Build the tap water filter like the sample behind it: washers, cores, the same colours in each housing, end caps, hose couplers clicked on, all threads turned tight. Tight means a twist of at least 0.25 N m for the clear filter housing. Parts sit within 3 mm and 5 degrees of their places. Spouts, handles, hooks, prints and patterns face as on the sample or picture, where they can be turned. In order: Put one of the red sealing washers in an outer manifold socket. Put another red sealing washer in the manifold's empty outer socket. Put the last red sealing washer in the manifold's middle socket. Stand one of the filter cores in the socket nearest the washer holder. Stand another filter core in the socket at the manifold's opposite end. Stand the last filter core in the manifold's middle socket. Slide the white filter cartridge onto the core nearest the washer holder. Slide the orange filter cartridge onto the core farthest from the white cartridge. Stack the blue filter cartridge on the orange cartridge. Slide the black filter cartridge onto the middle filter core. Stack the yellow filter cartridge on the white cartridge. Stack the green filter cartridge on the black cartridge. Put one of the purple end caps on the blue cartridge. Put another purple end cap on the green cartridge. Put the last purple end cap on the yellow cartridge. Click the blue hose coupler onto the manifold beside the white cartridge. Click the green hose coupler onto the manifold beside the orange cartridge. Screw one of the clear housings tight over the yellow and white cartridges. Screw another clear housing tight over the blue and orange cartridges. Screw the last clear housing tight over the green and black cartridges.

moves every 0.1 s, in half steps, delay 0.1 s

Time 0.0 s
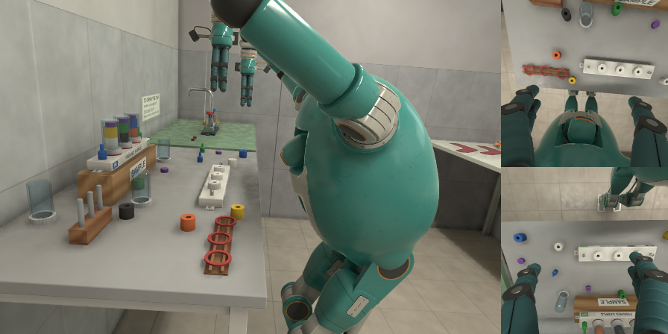C516 R497521554499600501504501400126t500425646i512574647m488574647e538493609 L480506473500600500496500600126t500575645i512426647m488426647e492468402

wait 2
Re487514502
Re478524503
R499502496500498500500t500504500i500496500m500496500e478518500 L499502498t500496500i500504500m500504500
R500506486500492500500t500512500i500488500m500488500e492494496 L502506489t500488500i500512500m500512500
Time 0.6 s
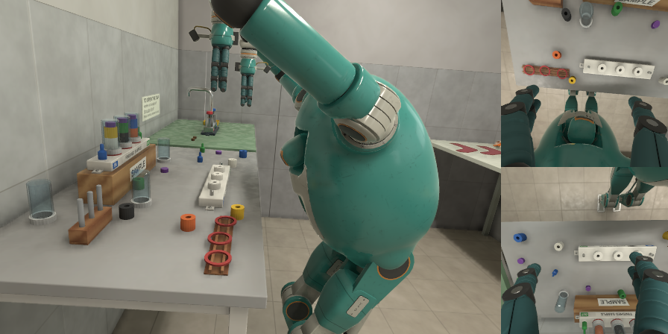C516 R497521554499600501504501400126t500425646i512574647m488574647e536495609 L480506473500600500496500600126t500575645i512426647m488426647e492468402

R499512469500486500500e468504492 L507514474t500488500i500512500m500512500
R496524445500476500500t500510499i500490499m500490499e422532485 L509524453t500490500i500511500m500511500
R492534421500468500500t500507499i500490499m500490499e396534471 L510536433t500493500i500511500m500511500
R492542406500466500500t500506500i500489500m500489500e394518458 L512546417t500494500i500511500m500511500
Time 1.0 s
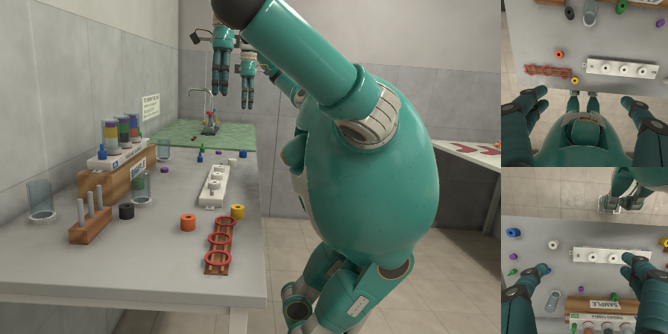C516 R496524548499600500514500401106t500437646i512561647m488561647e527498608 L481508468500600500496500600106t500562646i512439647m488439647e493470396

R494544398500466500500t500506500i500489500m500489500e402500448 L516548410t500495500i500511500m500511500
R496548394500466500500t500506500i500494500m500494500e405492438 L518550408t500494500i500504500m500504500
R496548397500466500500t500508500i500496500m500496500e410492430 L518550408t500493500i500504500m500504500
R494548398497466499500t500502500i500497500m500497500e416496422 L518550408t500498500i500501500m500501500
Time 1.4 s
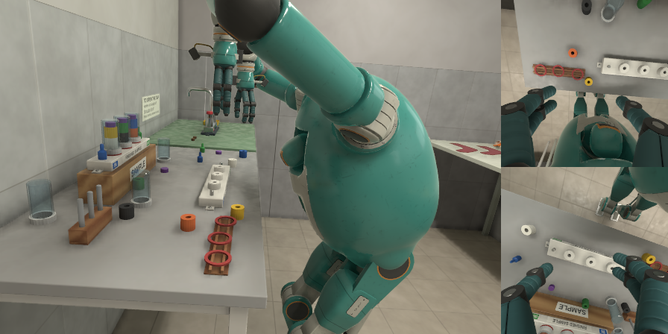C516 R495534527499600501539501408087t500445645i512549647m488549647e505500596 L484519449500600500496500600087t500555646i512451647m488451647e498476377

R494550398497466499500t500514500i500485499m500485499e423494414 L517552407t500492500i500510499m500510499
R493548401498466501500t500503500i500499500m500499500e428504407 L515548408500502500500t500499500i500501500m500501500
R493548401500466500500t500508500i500496500m500496500 L516548410t500496500i500503500m500503500
R493550401498468501500t500497500i500507501m500507501 L518550408t500499499i500497500m500497500
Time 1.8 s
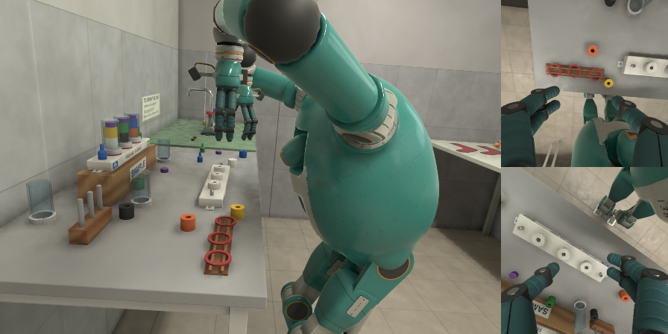C516 R493543507499600501558501419070t500454646i512541646m488541646e487499577 L487529431500600500496500600076t500549646i512456646m488456646e510484358

R495552400498468501500i500505500m500505500 L518550408
R493550401498466501500 L516550410
R493552401500466500500 L517550407
R495552402498466501500 L518550408498500501500i500499500m500499500
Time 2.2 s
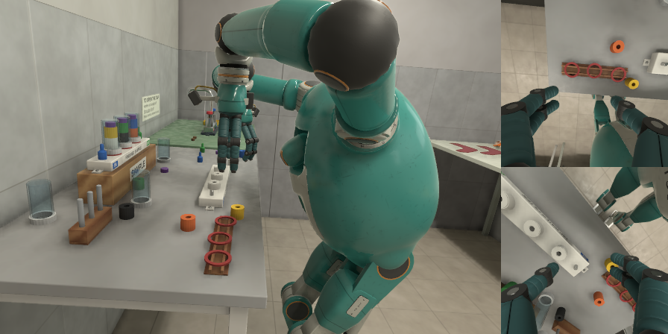C516 R492555483499600501579501438076t500453646i512546647m488546647e475507554 L491541409500600501497499600077t500548645i512454647m488454647e529490344

R495554402498466501500 L516550410
R493556404498466501500 L515544418
R494558405498466501500 L513540426
R494560412497466499500 L511530444
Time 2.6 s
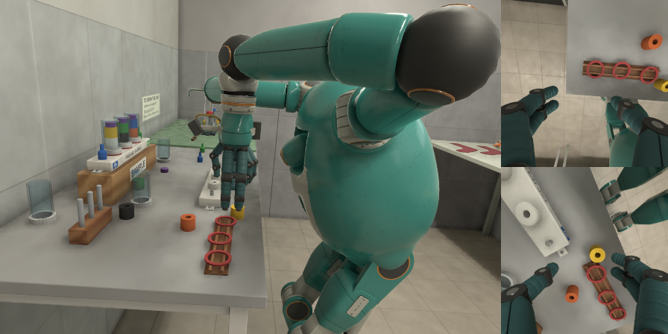C516 R490567462499600501592501460078t500452646i512547647m488547647e472515533 L495551390500600501497499600077t500548645i512453647m488453647e550491338

R495556424498468501500 L505518465
R496548447498474501500 L502508484
R499536469498480501500
R498520489
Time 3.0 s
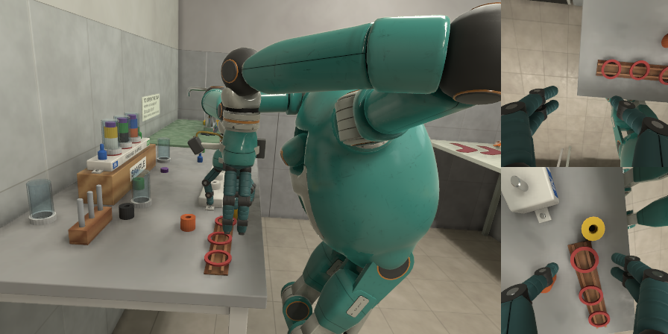C516 R489579445499600500598501482078t500452646i512547647m488547647e474521518 L496556381499600501497499600077t500548645i512453647m488453647e558490338

hold
R500500500500500500500
hold
R500500500t500504500i500496500m500496500
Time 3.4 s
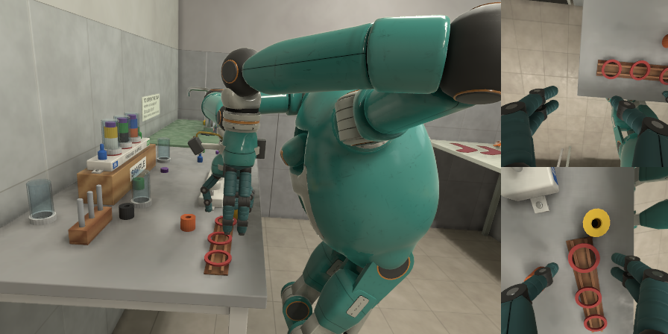C516 R489581444499600500599501487078t500452646i512547647m488547647e474523516 L496556382499600500497500600077t500548645i512453647m488453647e558490338

R497510502t500505500i500495500m500495500
R494520502i500495500m500495500
R496528501t500504500i500495500m500495500
R500528500t500504500i500495500m500495500
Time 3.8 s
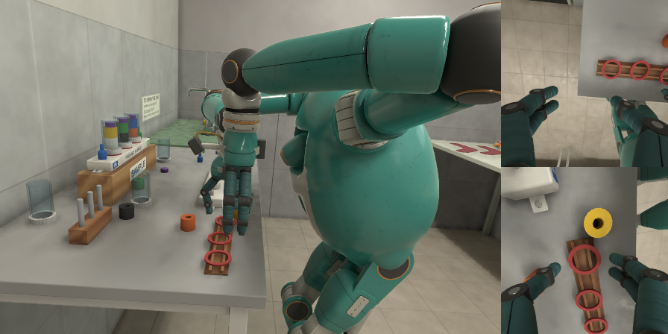C516 R489583444499600500599501487070t500456646i512543646m488543646e474524517 L496556382499600500497500600077t500548645i512453647m488453647e558490338

R500522500t500504500i500495500m500495500
R500512500t500505500i500495500m500495500
Rt500505500i500495500m500495500
Rt500505500i500495500m500495500
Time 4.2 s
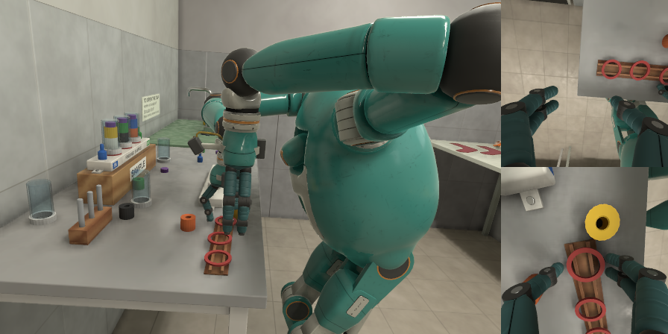C516 R488588444499600500599501487059t500461646i512538647m488538647e475527517 L496556382499600500497500600077t500548645i512453647m488453647e558490338

Rt500505500i500495500m500495500
Rt500505500i500495500m500495500
Rt500501500i500499500m500499500
Rt500504499i500497500m500498500
R500492500t500508498i500495499m500495499
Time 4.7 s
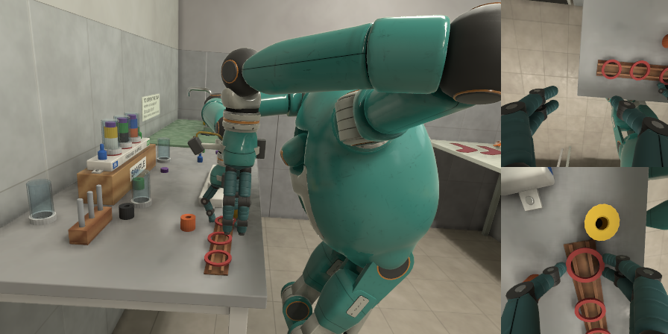C516 R489588444499600500599501487051t500465646i512534647m488533647e475527517 L496556382499600500497500600077t500548645i512453647m488453647e558490338

R500484500t500510498i500493499m500493499
hold
R498496501i500492499m500492499
Rm500493499
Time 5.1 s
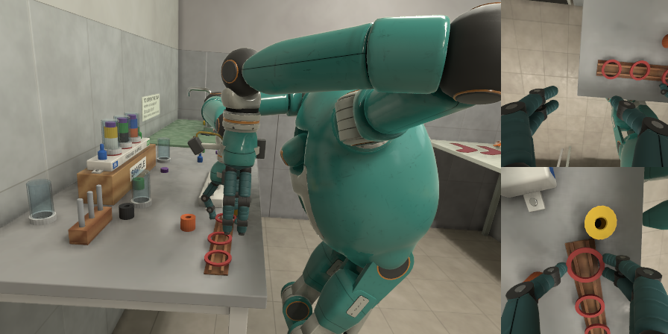C516 R489586444499600500599501487050t500466645i512534647m488533647e474525517 L496556382499600500497500600077t500548645i512453647m488453647e558490338

hold
R500496500
R499484503
R499466510
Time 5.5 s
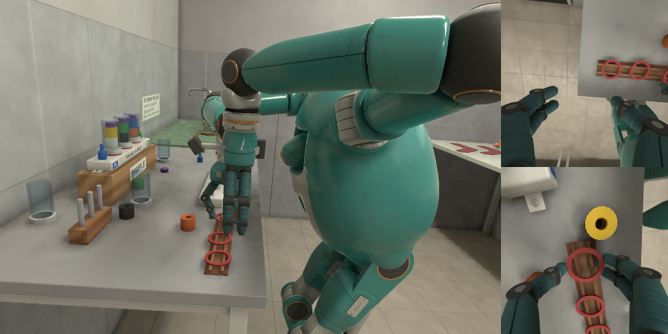C516 R488586444499600500599501487049t500466645i512533647m488533647e474525517 L496556382499600500497500600077t500548645i512453647m488453647e558490338

R497450528
R493442551502500499500
R489446573
R487456588
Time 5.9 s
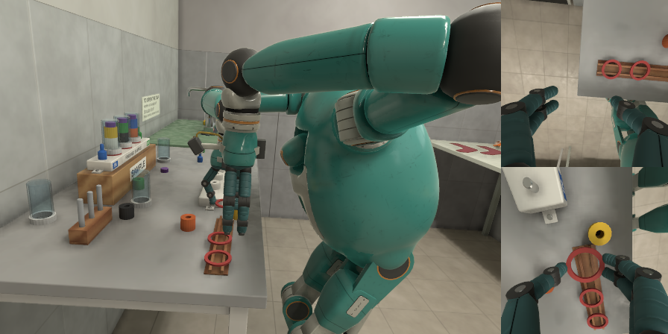C516 R488576450499600500599501487049t500466645i512533647m488533647e473520523 L496556381499600500497500600077t500548645i512453647m488453647e558490338

R488468597
R488474600501500497500
R486482601
R485486604e524484607
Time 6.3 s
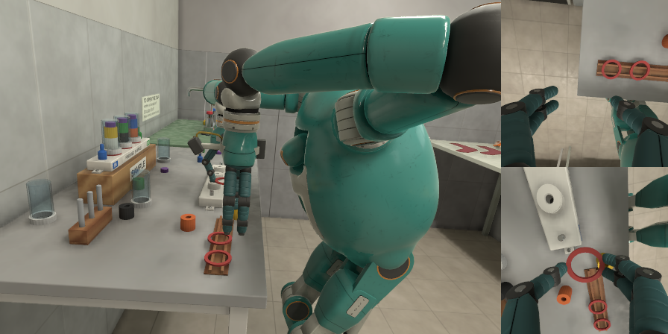C516 R485569467499600500599501487049t500466645i512533647m488533647e473516543 L496556382499600500497499600077t500548645i512453647m488453647e558490338

R487492603e533484606
R487494603
R487498603
R485502604
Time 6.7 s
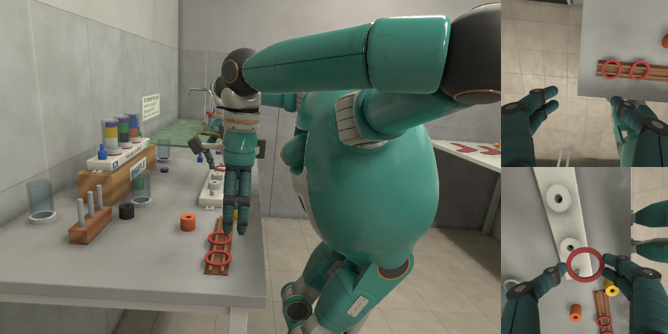C516 R482566493500600500599500487049t500466645i512533647m488533647e480513567 L496556382499600500497499600077t500548645i512453647m488453647e558490338

R484506602
R486508601
R487512603
R487516603
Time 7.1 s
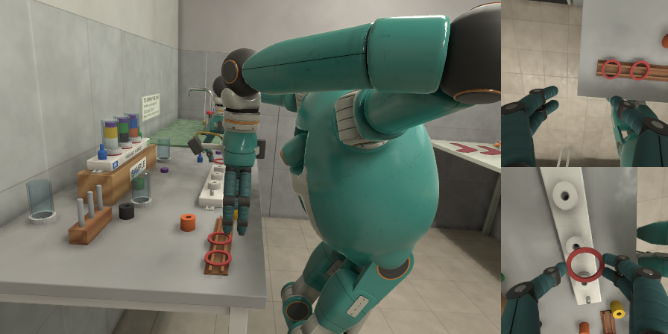C516 R479567515500600500599500487049t500466645i512533647m488533647e494511588 L496556382499600500497499600077t500548645i512453647m488453647e558490338

R489524594
R490528579
R492528553
R496524529
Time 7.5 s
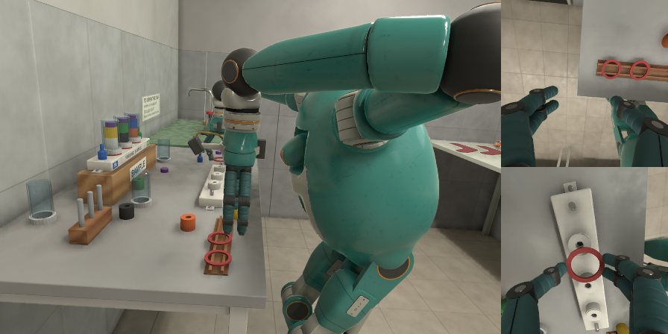C516 R477572535500600500599500487049t500466645i512533647m488533647e510509601 L496556382499600500497500600077t500548645i512453647m488453647e558490338

R499516513
R498506504500500500500
hold
hold
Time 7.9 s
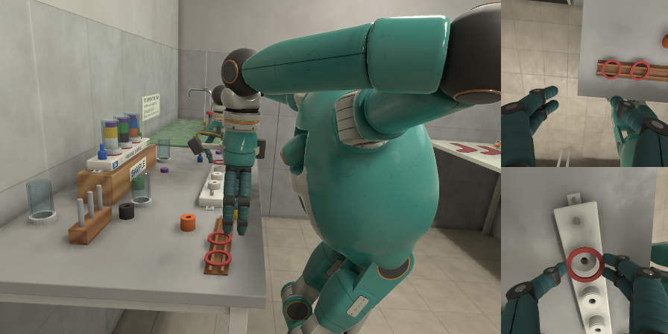C516 R476575539500600500599500487049t500466645i512533647m488533647e513509603 L496556381499600500497500600077t500548645i512453647m488453647e558490338

R499508498
R499514498
R500516500
R498514501e495502496
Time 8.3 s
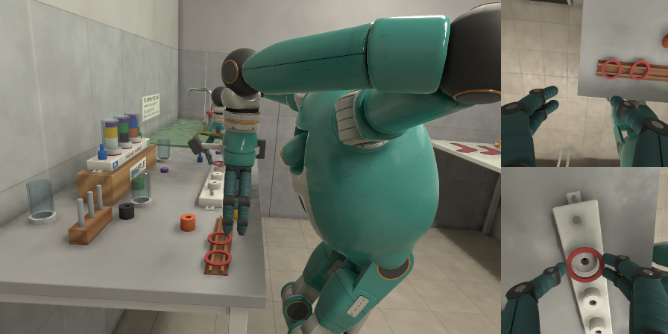C516 R476577539500600500599500487049t500466645i512533647m488533647e512510603 L496556382499600500497500600077t500548645i512453647m488453647e558490338

R498514501e495500496
R500514500
R500514500
R500516500
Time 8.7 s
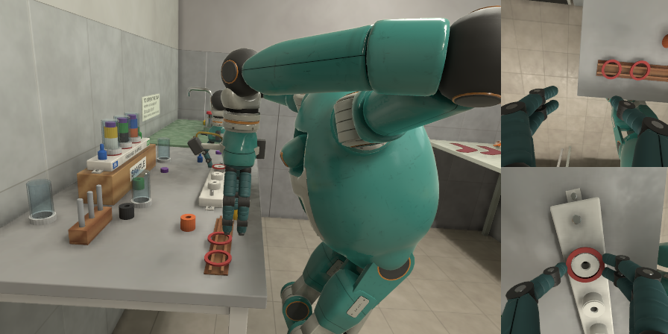C516 R475580539500600500599500487049t500466645i512533647m488533647e512510603 L496556382499600500497500600077t500548645i512453647m488453647e558491338

hold
R500502500
hold
hold
Rt500507499i500494499m500495499 L499506506500518500500
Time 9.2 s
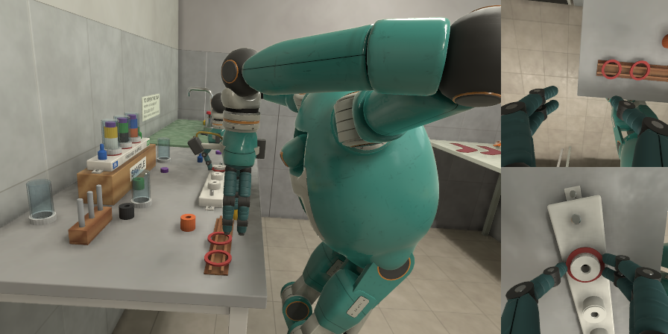C516 R475582539500600500599500487049t500466645i512533647m488533647e511511602 L496556382499600500497500600077t500548645i512453647m488453647e558491338

R500498500t500502500i500498500m500498500 L496512512500540500500
R500496500t500499500i500501500m500501500 L492522520499560498500
R500492500t500498500i500502500m500502500 L488534529499576498500
R499484503t500497500i500504500m500504500 L484546540500582500500
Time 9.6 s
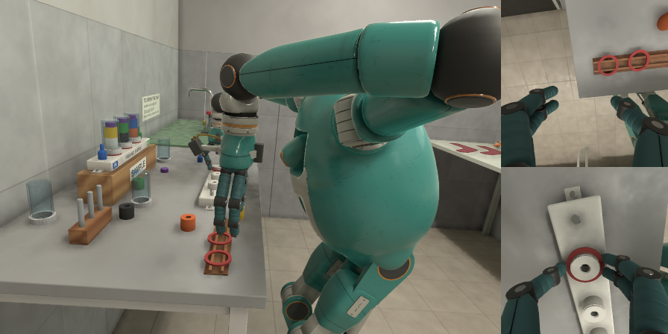C516 R475582539500600500599500487051t500465646i512534647m488533647e511511602 L495559384500600500523500597077t500548645i512453647m488453647e554491338

R503472508t500496500i500505500m500504500 L482554548501584502500e436518502
R513456527t500493500i500507500m500507500 L483560550500586500500e428516508
R522444550 L484560547500586500500e431522508
R532442570 L485556539500584500500e441528509
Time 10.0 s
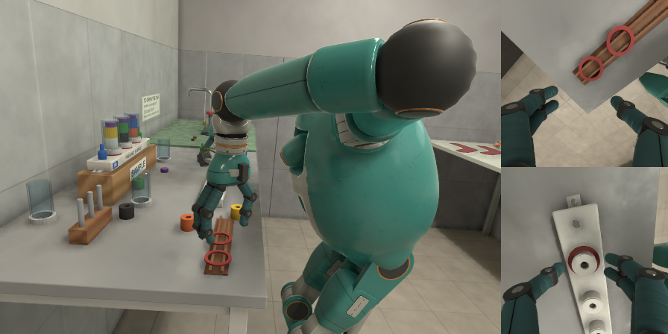C516 R476577540500600500599500487058t500462646i512538647m488537647e515507604 L492568392500600500570500571077t500548645i512453647m488453647e541495339

R539442582 L490546528501580502500e458524509
R543450589 L492534517501566502500
R541454590 L497524509501548502500
R541460586500500500500 L499514503500526500500
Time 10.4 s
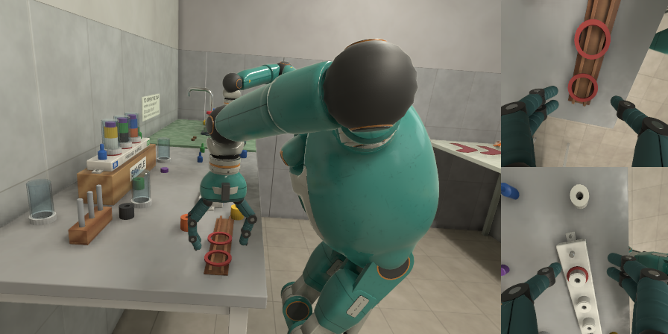C516 R484564558500600500599500487067t500457646i512542647m488541647e537493609 L489580400499600500599500514077t500548645i512453647m488453647e530500341

R535468578
R527478559
R517486537 L500498500500500500500
R507494517
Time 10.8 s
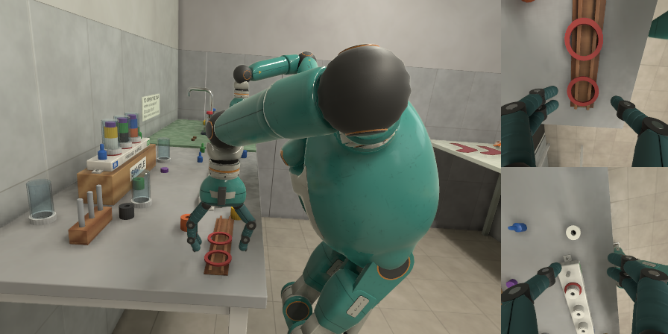C516 R492557574500600500599500487067t500457646i512542647m488541647e557483607 L489582400499600500600501502077t500548645i512453647m488453647e529501341

hold
R500500500 L500500500
hold
L500502500t500496500i500504500m500504500
L498512501t500495500i500505500m500505500
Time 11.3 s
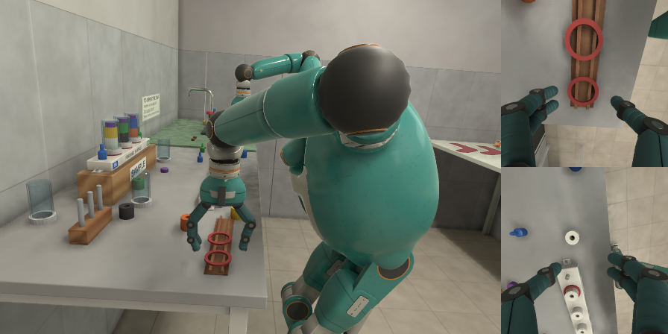C516 R493556576500600500599500487067t500457646i512542647m488541647e559482606 L489582400499600500600501502077t500548645i512453647m488453647e529501341

L498522501i500505500m500505500
L497528499t500495500i500505500m500505500
L498528501t500495500i500505500m500505500
L500520500t500495500i500505500m500505500
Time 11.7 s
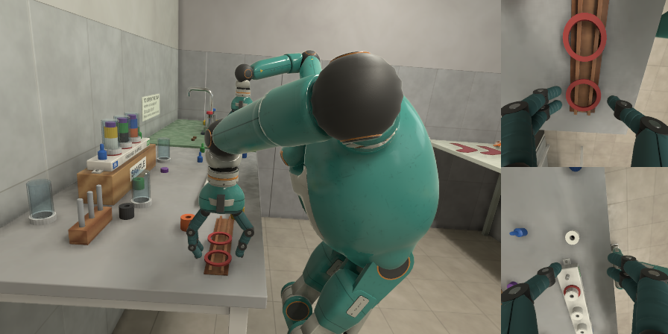C516 R493556576500600500599500487067t500457646i512542647m488541647e559482606 L489586400500600500600500502067t500543645i512459647m488458647e528503341

L500512500t500495500i500505500m500505500
L500506500t500495500i500505500m500505500
L500502500t500495500i500505500m500505500
Lt500496500i500505500m500505500
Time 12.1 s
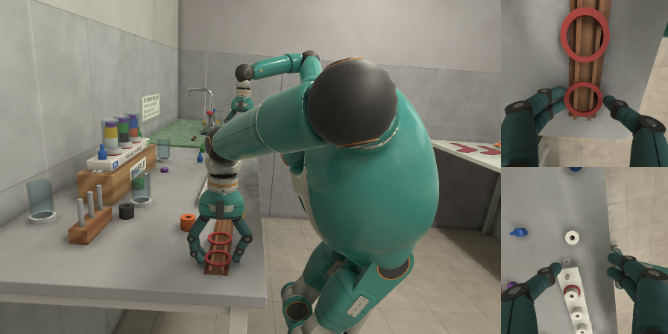C516 R493556576500600500599500487067t500457646i512542647m488541647e559482606 L489589400500600500600500502054t500536645i512465647m488465647e527504341

Lt500501500i500505500m500501500
Lt500498500i500501500m500501500
L500498500t500494499i500503499m500504499
L500492500t500489498i500505499m500506499
L500484500m500507499
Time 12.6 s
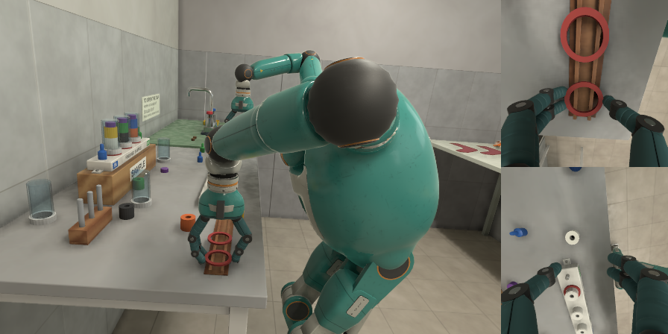C516 R493556576500600500599500487067t500457646i512542647m488541647e559482606 L489589400500600500600500502051t500535645i512467647m488467646e527504341

Li500507499m500507499
L500496500m500508499
hold
hold
L499484506
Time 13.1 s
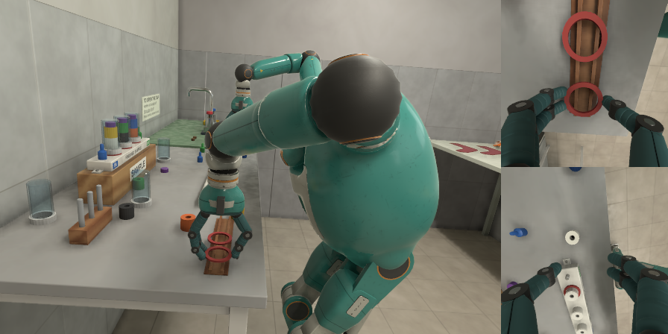C516 R493556576500600500599500487067t500457646i512542647m488541647e559482606 L489587400499600500600501502049t500534645i512467646m488467646e528504341

L498468518
L494458545
L490456572
L488460590e419498545
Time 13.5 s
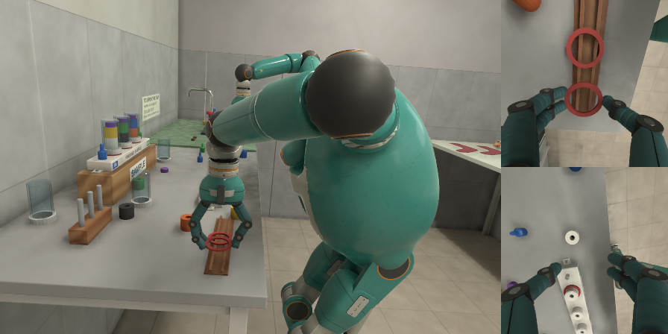C516 R493556576500600500599500487067t500457646i512542647m488541647e559482606 L488581405499600500600501502049t500534645i512468646m488467647e525503342

L487466603e406496561
L488474607
L487480610
L487482610
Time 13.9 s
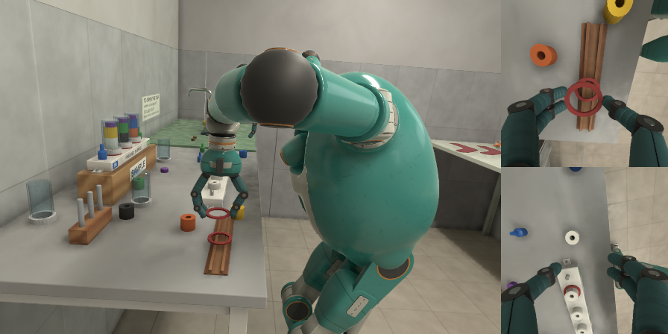C516 R493556576500600500599500487067t500457646i512542647m488541647e559482606 L485574426500600500600500502049t500534645i512468646m488467647e506503355

L487486610
L485490611e433500601
L487492610e443498601
L487496610e452500604
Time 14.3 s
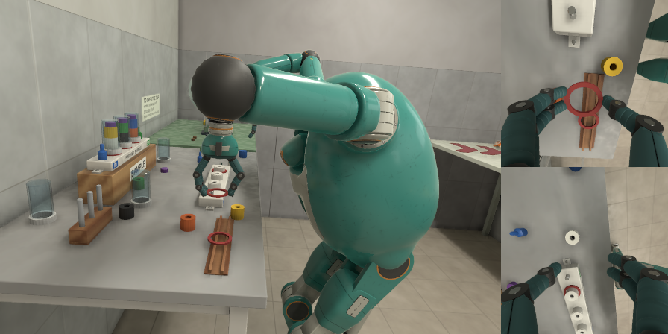C516 R493556576500600500599500487067t500457646i512542647m488541647e559482606 L483570450500600499600500502049t500534645i512468646m488467647e488504376

L487500610e460504606
L485502611503502501500
L486506608
L489512602
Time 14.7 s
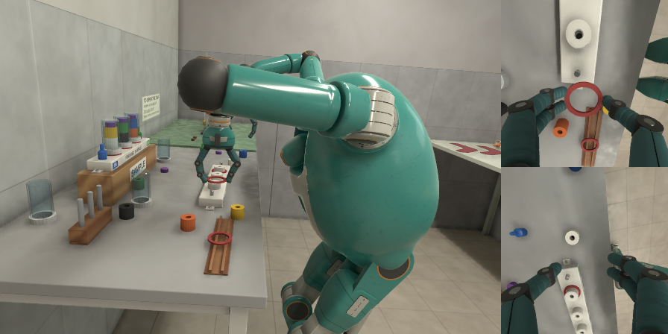C516 R493556576500600500599500487067t500457646i512542647m488541647e559483606 L480570474500600500600500501049t500534645i512468646m488467647e479505399

L490520589
L492524563
L495524535
L497516514
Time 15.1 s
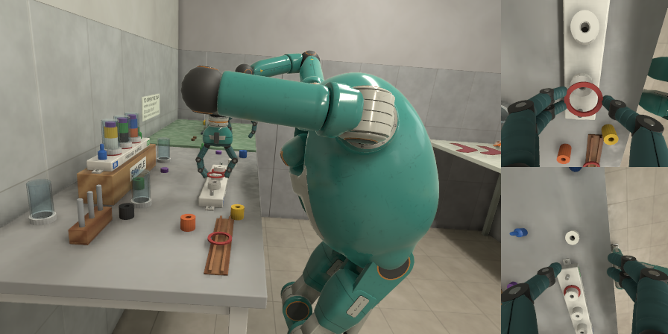C516 R493556576500600500599500487067t500457646i512542647m488541647e559482606 L477574493500600500600500501049t500534645i512468646m488467647e477508418

hold
L500500500
hold
hold
L497508499498500501500
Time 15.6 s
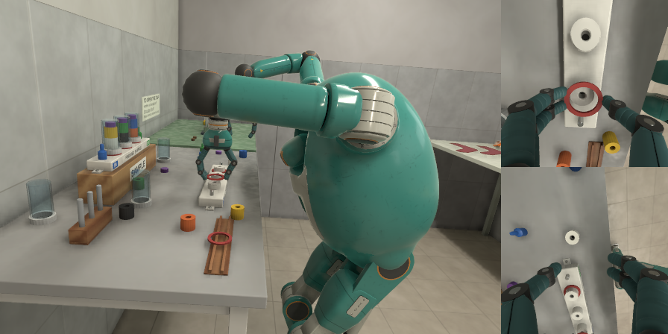C516 R493556576500600500599500487067t500457646i512542647m488541647e559482606 L477576494500600500600500501049t500534645i512468646m488467647e477510419

L496516498
L497518499
L500514500
L500514500
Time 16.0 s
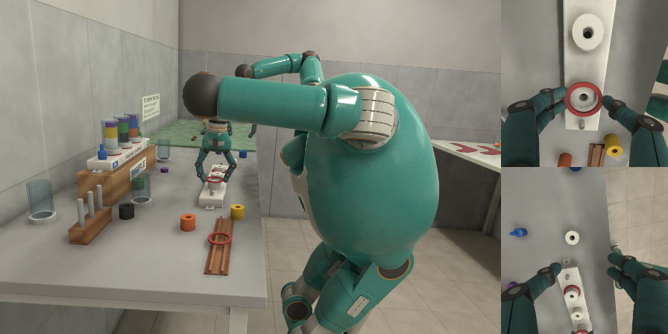C516 R493556576500600500599500487067t500457646i512542647m488541647e559482606 L477578494499600500600501501049t500534645i512468646m488467647e477511420

L500516500
L500516500
L500512500
L500508500
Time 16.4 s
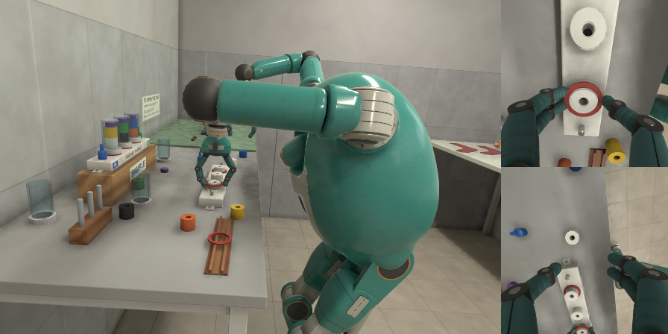C516 R493556576500600500599500487067t500457646i512542647m488541647e559482606 L477582494499600500600501501049t500534645i512468646m488467647e477513420

hold
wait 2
L500498500t500495500i500503500m500504500
Lt500501500i500501500m500501500
L500494500t500501500i500499500m500499500
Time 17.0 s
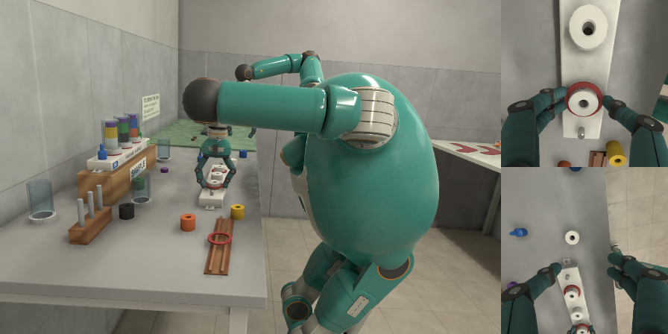C516 R493556576500600500599500487067t500457646i512542647m488541647e559482606 L477583494499600500600501501049t500534645i512468646m488467647e477513420

L500492500t500503500i500497500m500497500
L501486497t500503500i500496500m500496500
L502478489t500508500i500492500m500492500
L504472466t500511500i500488500m500489500
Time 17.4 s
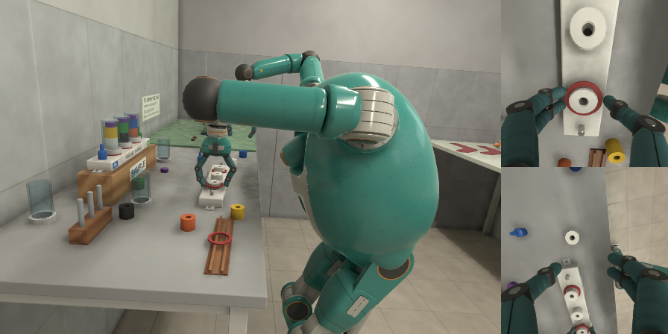C516 R493556576500600500599500487067t500457646i512542647m488541647e559482606 L477581494499600500600501501054t500537645i512466647m488465647e477512420

L509470441
L512474417499500498500
L515482403e511478406
L516488398
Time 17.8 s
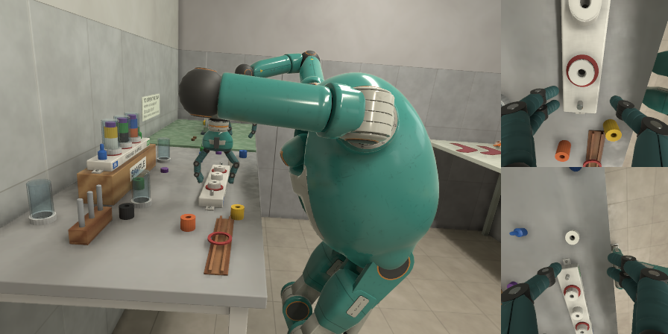C516 R493556576500600500599500487067t500457646i512542647m488541647e559482606 L478575482499600500600501501076t500547645i512454647m488454647e477508408

L516492398
L516498398
L514500399
L514502399
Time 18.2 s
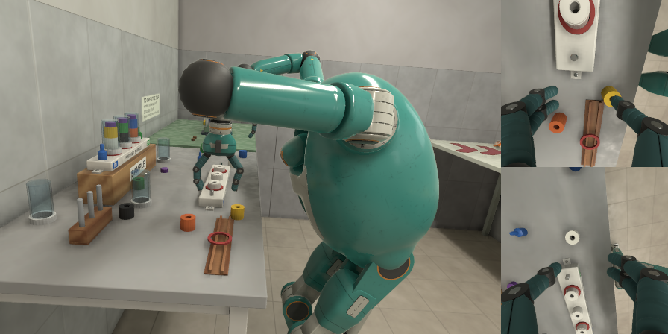C516 R493556576500600500599500487067t500457646i512542647m488541647e560482606 L482573460499600500600501501077t500548645i512453647m488454647e483506386

L516506398e558490403
L516512398e566490408
L515516401
L515524411
